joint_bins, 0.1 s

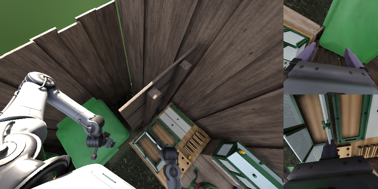R joints -25 14 -28 109 4 -81 135, 228 -136 143, 0 0 -100, 95 -31 0, 3. L joints 51 57 -120 136 -49 -58 152, 110 230 235, 0 0 -100, 0 100 0, 94. Torso joints 760. Base. Camera 211 28 1019, 35 19 -92, 48 -88 0

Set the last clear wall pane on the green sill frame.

128 128 128 126 128 129 128 0 128 128 128 128 128 128 128 255 128 128 128 128
